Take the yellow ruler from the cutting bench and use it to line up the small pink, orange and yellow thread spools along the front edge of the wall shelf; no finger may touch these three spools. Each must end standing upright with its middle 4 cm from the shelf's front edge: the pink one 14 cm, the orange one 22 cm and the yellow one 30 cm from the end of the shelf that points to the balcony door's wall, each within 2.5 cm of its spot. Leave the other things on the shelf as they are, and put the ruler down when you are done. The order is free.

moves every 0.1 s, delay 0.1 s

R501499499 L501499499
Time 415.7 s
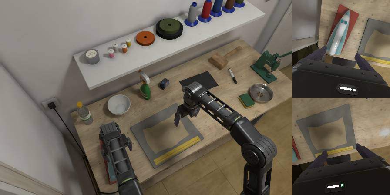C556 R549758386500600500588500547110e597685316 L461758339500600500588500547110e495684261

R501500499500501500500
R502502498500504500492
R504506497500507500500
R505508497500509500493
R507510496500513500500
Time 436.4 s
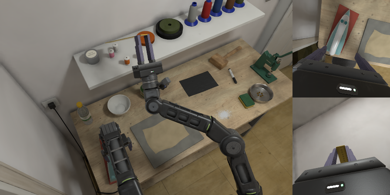C556 R493634413484433572579534550033e579701330 L461758339500600500588500547110e495684261

hold
hold
R502502499
R501507500499500500500
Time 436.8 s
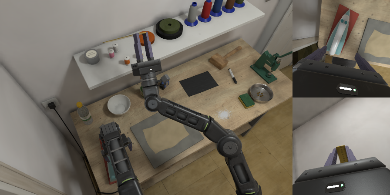C556 R492634415483433573578536551033e578702330 L461758339500600500588500547110e495684261

R501511500
R501514499499499500500
R501513499
R502509498500499499500
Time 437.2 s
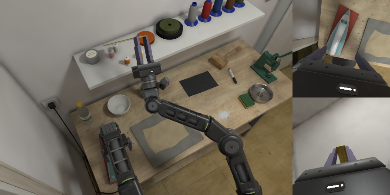C556 R492639415482435573578536551033e580702331 L461758339500600500588500547110e495684261

R502504495500500499500
R504500491e505500501
R503500486
R504500483
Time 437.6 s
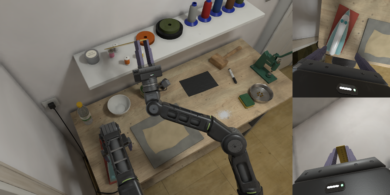C556 R492642413481435574578535551033e583701332 L461758339500600500588500547110e495684261

R505500481
R506500480
R505500480
R504500481
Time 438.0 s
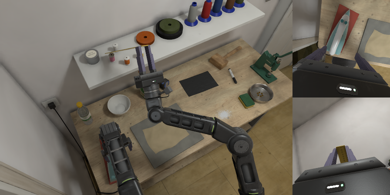C556 R494642405481435574578535552033e587698330 L461758339500600500588500547110e495685261

R505500481
R505500480
R505500481
R505500482
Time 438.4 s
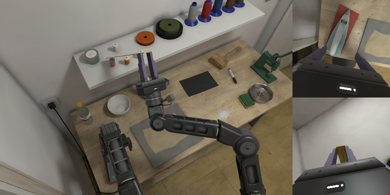C556 R496643397481435574578535552033e591694328 L461758339500600500588500547110e495685261

R504500485
R503499490
R502494495
R502488499
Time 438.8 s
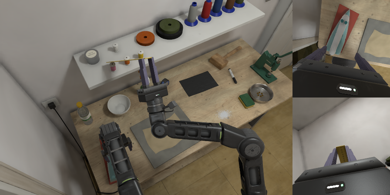C556 R497643391481435574578535551033e593692326 L461758339500600500588500547110e495685261

R504481502499499501500
R508478505498497502500
R519485510496493504500
R530495513493489507500e533492496
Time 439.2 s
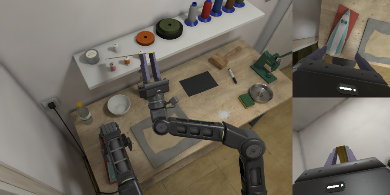C556 R498636392481436574577538552033e594691324 L461758339500600500588500547110e495685261

R534501516492488508500
R533504517491488508500
R530507518491488508500
R528508518491488508500
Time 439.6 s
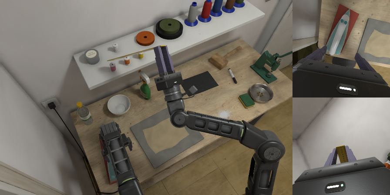C556 R512636399474443578561552559033e610687320 L461758339500600500588500547110e495685261

R525510519491487507500
R523512519491487508500
R521515519491488508500
R519516519491488508500
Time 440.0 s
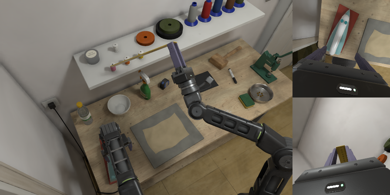C556 R523641408465450579542567561033e620684312 L461758339500600500588500547110e495685261

R516517519491487508500
R513518519491487508500
R511520518491488508500e511506508
R508521517491488508500
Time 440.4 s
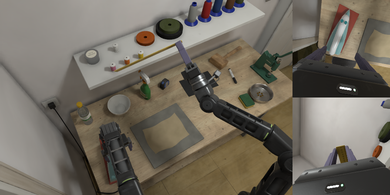C556 R530649417455456578521579557033e625683309 L461758339500600500588500547110e495685261

R506522516492487508500
R503523514492487508500
R500523512492488508500
R499522510492488508500
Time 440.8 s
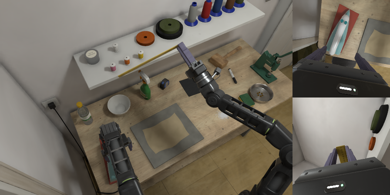C556 R533660425445460574501588548033e631689316 L461758339500600500588500547110e495684261

R498519508493490507500
R498515506495492505500
R497510502496494503500
R497507501497496502500
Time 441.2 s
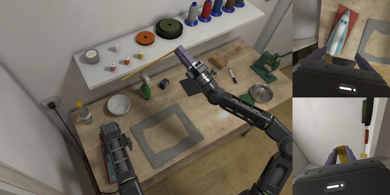C556 R532669430438462569485592537033e637699326 L462758339500600500588500547110e495684261

hold
hold
hold
R501499498500500501500
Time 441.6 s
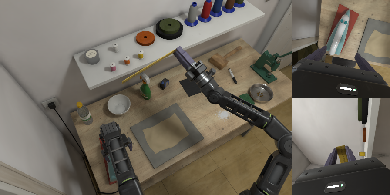C556 R531671430436463568482592534033e638702328 L462758339500600500588500547110e495684261

R500500499
R499505500498500499500
R499510501496500497500
R499519503494501496500
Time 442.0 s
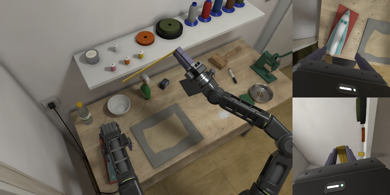C556 R531672431436465568483593532033e638702328 L462758339500600500588500547110e495684261

R498528506491501495500
R498535506488501493500
R499542505485501491500
R500546503484501490500
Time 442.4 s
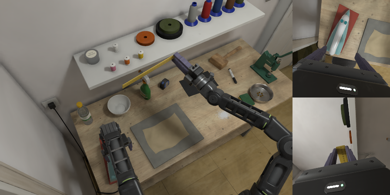C556 R530687434435482573492598518033e636698326 L462758339500600500588500547110e495684261

R501549502484501490500
R503550499484501490500
R505549496484502490500
R507548493484502490500
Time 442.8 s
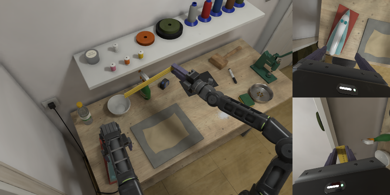C556 R531709435435510575507600493033e632692321 L462758339500600500588500547110e495684261

R509548491484501490500
R511547488484501490500
R513546486484502491500
R515545484484502490500
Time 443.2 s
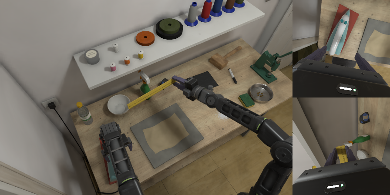C556 R534730430440537571521593469033e624686315 L462758339500600500588500547110e495684261

R516545482484501490500
R518543480484502490500
R518542477483502490500
R519539475483501490500
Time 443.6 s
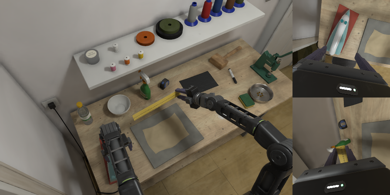C556 R541750422449562560533578447033e618683312 L462758339500600500588500547110e495684261

R519537473484501490500
R520535471484501490500
R520533469484501490500
R521530467484501490500
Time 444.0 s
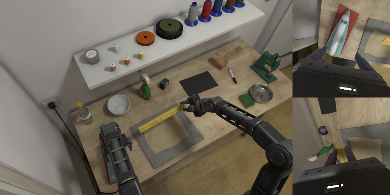C556 R550767410461581543542557430033e617683312 L461758339500600500588500547110e495684261

R522526466484502490500e501502503
R522523464484502490500
R523521464484501491500
R523518463484501491500
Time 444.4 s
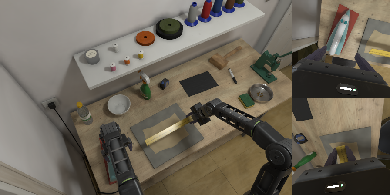C556 R559779395475594522547532418033e617683312 L461758339500600500588500547110e495684261

R523516463484501490500
R521519465485501491500
R517524470487501493500
R510528482492500496500
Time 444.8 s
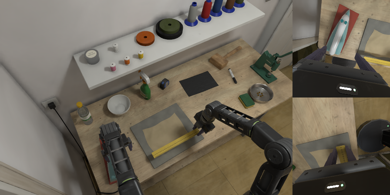C556 R569788379488599500548505412033e617683313 L461758339500600500588500547110e495684261

R503530493
R500526498
R500519499
R500513499
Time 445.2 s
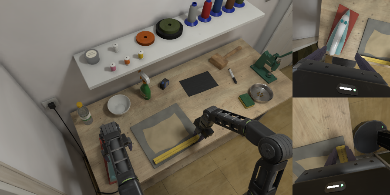C556 R571800376491599495548500412026e614686319 L461758339500600500588500547110e495684261

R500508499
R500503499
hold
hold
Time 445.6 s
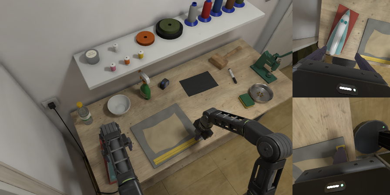C556 R571803376491599495548500412000e613687320 L462758339500600500588500547110e495684261

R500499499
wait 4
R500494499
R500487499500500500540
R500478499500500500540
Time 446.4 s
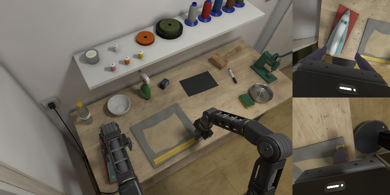C556 R571802376491599495548500412000e613687319 L461758339500600500588500547110e495684261

R500470499500500500540
R500462499500500500540
R500458500500500500540
R500461499500500500534
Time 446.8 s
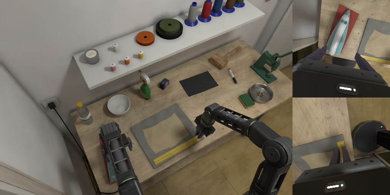C556 R571789376491599495548500412016e616684314 L461758339500600500588500547110e495684261

R500467499
R501476499
R501484499
R500492499
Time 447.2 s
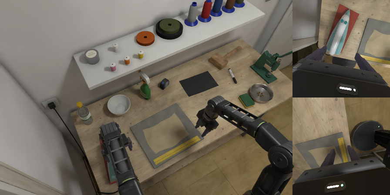C556 R571775376490599495548501412050e618682310 L461758339500600500588500547110e495684261

hold
hold
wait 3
R499500499
hold
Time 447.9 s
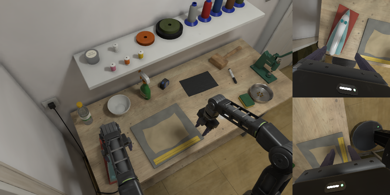C556 R571773376491599495548500412050e618682309 L461758339500600500588500547110e495684261

hold
R500499500
hold
hold
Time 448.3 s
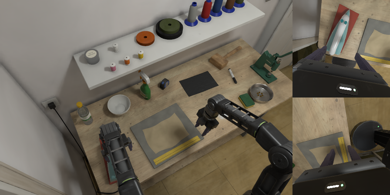C556 R570773377491599495548500412050e618682310 L461758339500600500588500547110e495684261

hold
hold
hold
hold
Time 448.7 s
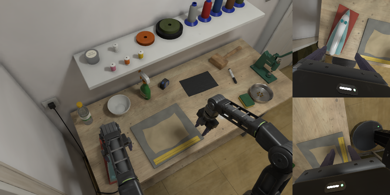C556 R570773377491599495548500412050e618682310 L461758339500600500588500547110e495684261

hold
hold
hold
hold
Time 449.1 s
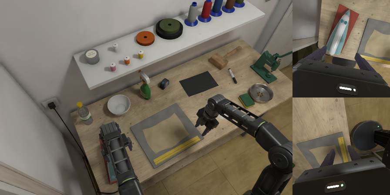C556 R570773377491599495548500412050e618682310 L461758339500600500588500547110e495684261

done
